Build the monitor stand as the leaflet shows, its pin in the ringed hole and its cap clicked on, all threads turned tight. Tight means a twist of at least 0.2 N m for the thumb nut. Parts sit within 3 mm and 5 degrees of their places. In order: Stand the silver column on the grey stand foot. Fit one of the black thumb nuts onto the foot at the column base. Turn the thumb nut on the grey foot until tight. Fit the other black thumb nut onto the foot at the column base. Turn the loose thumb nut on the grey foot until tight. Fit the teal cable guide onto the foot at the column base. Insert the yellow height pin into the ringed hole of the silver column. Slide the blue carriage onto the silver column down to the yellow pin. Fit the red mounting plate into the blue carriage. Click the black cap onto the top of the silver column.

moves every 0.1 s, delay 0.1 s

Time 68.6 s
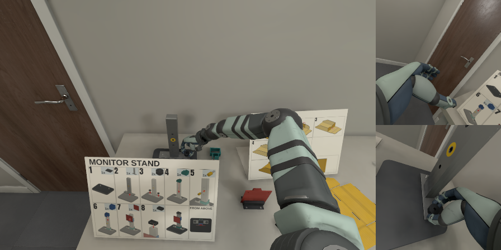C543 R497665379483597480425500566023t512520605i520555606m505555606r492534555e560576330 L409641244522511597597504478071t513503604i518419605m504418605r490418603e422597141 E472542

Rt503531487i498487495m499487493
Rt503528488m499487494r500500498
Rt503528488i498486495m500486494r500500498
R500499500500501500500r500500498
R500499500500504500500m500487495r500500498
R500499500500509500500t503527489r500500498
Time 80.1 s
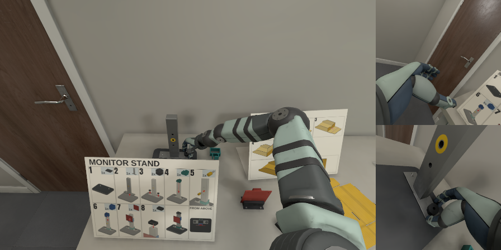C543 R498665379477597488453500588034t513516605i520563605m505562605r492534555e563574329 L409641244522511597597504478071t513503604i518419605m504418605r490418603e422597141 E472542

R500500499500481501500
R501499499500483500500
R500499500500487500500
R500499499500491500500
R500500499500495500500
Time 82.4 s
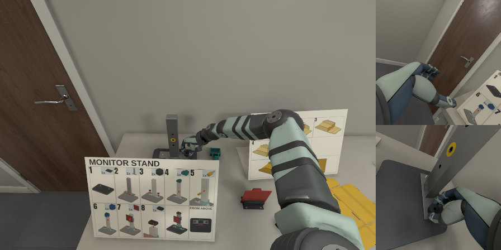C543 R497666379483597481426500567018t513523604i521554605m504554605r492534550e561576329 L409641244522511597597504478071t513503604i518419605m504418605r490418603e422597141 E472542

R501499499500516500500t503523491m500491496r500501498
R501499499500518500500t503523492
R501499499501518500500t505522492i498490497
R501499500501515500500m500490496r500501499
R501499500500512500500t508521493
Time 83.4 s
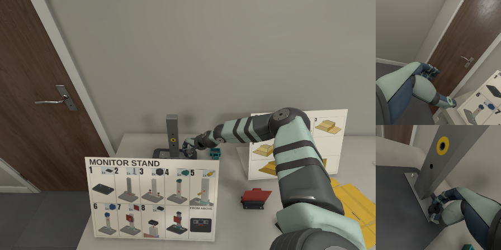C543 R498665378477597489457500590018t509524604i521554605m505555605r492535547e564574329 L409641244522511597597504478071t513503604i518419605m504418605r490418603e422597141 E472542

R501499500500512500500
R501499500500515500500
R500499500500516500500
R500499500500515500500t510521492i497490496
R500499500500512500500
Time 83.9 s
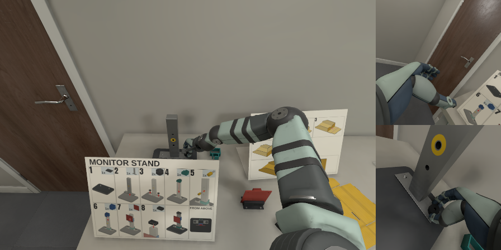C543 R497665379475597494477500597018t509524604i521554605m505555605r491536547e562574329 L409641244522511597597504478071t513503604i518419605m504418605r490418603e422597141 E472542

R500499500501509500500
Rt512523492i497489496
R500499500500502500500t512525491i498488496m499490496
Rt513526490
hold
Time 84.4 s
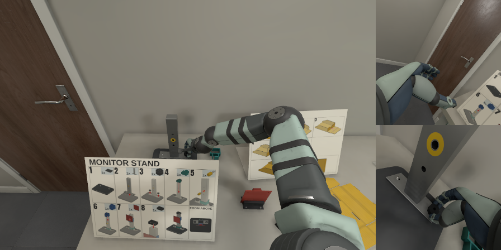C543 R498665379474597497490500599018t509524604i520554605m505554605r491536547e560574330 L409641244522511597597504478071t513503604i518419605m504418605r490418603e422597141 E472542

hold
R499499500500503500500t513525491
R499499500500507500500
R499499500500509500500
R499499500500510500500t514524491i497488496m500491496e494503501
R499499500500509501500
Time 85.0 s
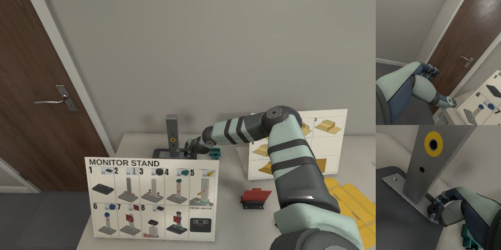C543 R498665379475597499497500600018t510524604i521554605m504554605r491536547e559574330 L409641244522511597597504478071t513503604i518419605m504418605r490418603e422597141 E472542

R499499500500506501500t514523491m500492496
R498499500500503500500t514522492i497489496m500492497
R498499500500502500500m500493497
hold
hold
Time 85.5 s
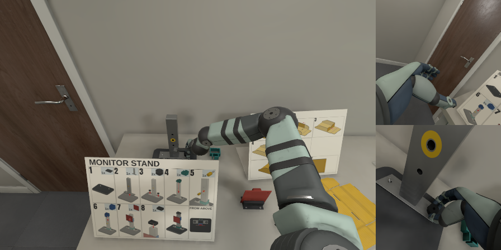C543 R498665379475597501506500600018t510523604i520554605m505553604r491536547e557575330 L409642244522511597597504478071t513503604i518419605m504418605r490418603e422597141 E472542

Rt508512497i499494498m500496499
Rt501500500i501500500m500499500
Rt500499500i500501500m500501500
hold
Rt502500500i500501500m500501500
Rt502500500i500502500m500502500
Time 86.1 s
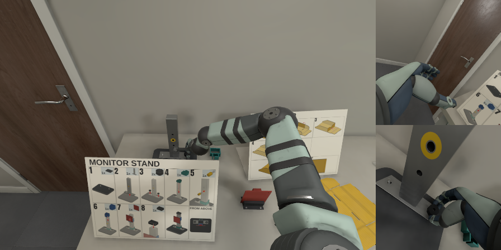C543 R498665379474597502507500600022t508521604i520556605m505555605r491536547e557575330 L409642244522511597597504478071t513503604i518419605m504418605r490418603e422597141 E472542

Rt503496500i500505500m500506500
Rt504494500i500506500m500508500r500499504
Rt505494500m500506500r501498505
Rt503498500r501498506
R501500499t501500500m501501500
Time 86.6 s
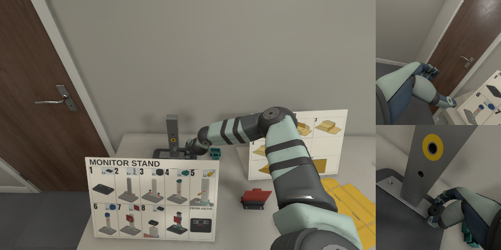C543 R497665379474597502507500600035t512515604i520562605m505562605r491535551e557575330 L409642244522511597597504478071t513503604i518419605m504418605r490418603e423597141 E472542

Rr500499503
hold
Rt500501500r500500502
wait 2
R501499500501497500500
R502499500501493500500
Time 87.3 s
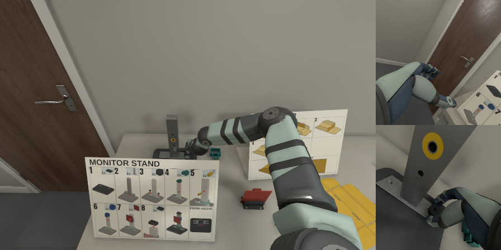C543 R497665379474597502507500600034t513516604i520562605m506563605r492534556e557575330 L409642244522511597597504478071t513503604i518419605m504418605r490418603e423597141 E472542

R502499500500490500500
R501500500500487500500
R501500500500485500500
R501499500500484501500
R500499500500485501500
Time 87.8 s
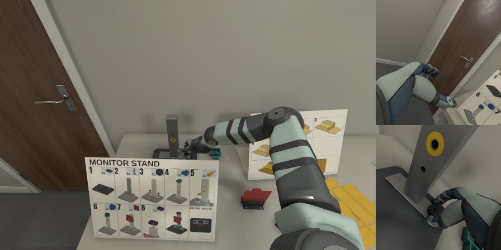C543 R498666379475597497487500599034t513516604i520562605m506563605r492534556e561574329 L409642244522511597597504478071t513503604i518419605m504418605r490418603e423597141 E472542

R500499499500486500500
R500499500500490500500
R501499500500493500500
R501500499
hold
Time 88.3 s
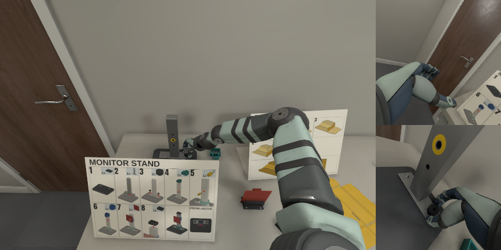C543 R498666379476597491466500594034t513516604i520562605m506563605r492534556e563574329 L409642244522511597597504478071t513503604i518419605m504418605r490418603e423597141 E472542

hold
hold
R499499499500499501500t500501500i500499500m500499500
R498500499t500505500i500495500m500496500
Rt500508500i500492500m500492500
R500499499t499510500i500491500m500490500
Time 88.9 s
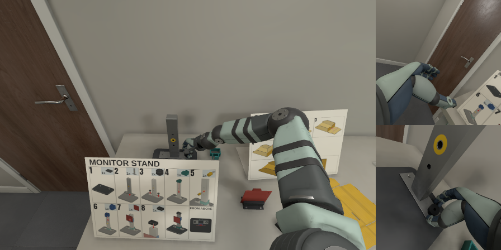C543 R497666379475596491464500593029t513518604i520560605m506561605r492534556e563574329 L409642244522511597597504478071t513503604i518419605m504418605r490418603e423597141 E472542

Rt500506499i500498500m500498500r500500499
Rt501515496i499496498m499497498r500500497
Rt503525490i498492496m499492495
Rt503526490i498490496m499490495
Rt503527489i498487496m500487495r500500498
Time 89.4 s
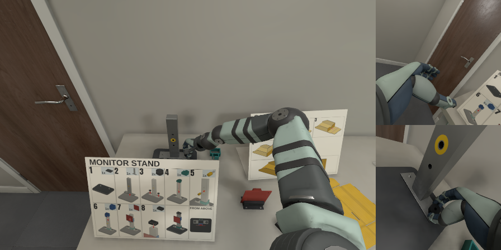C543 R497666378475596491464500593019t513524604i520555604m505556604r492534553e563574329 L409642244522511597597504478071t513503604i518419605m504418605r490418603e423597141 E472542

Rr500500498
R500498501500501500500r500500498
R500498501500505500500t502526489r500500498
R500498500500509500500r500500498
R501498500501513500500
R501499500501517500500r500501498
R501499500500518500500e493503502
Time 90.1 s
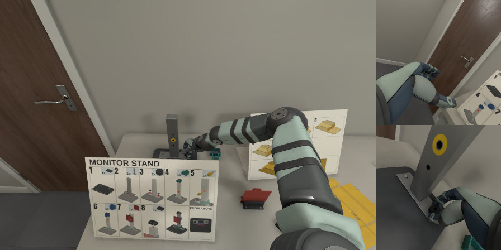C543 R497666378475596493475500597018t511524604i520554605m505556604r492534549e562574329 L409642244522511597597504478071t513503604i518419605m504418605r490418603e423597141 E472542

R502499501500518500500
R502499501500515500500t508526490r500501499
R503499501501510500500
R503499501501506500500t512526490i498490496
hold
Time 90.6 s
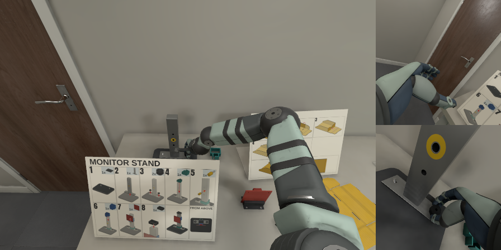C543 R497665378473596500501500600018t506524603i520553604m506556605r492536548e559575330 L409641244522511597597504478071t513503604i518419605m504418605r490418603e423597141 E472542

Rt513525491i498490497
hold
R503499501t514524491
R503499501500504500500m498488495
R502499501500507500500
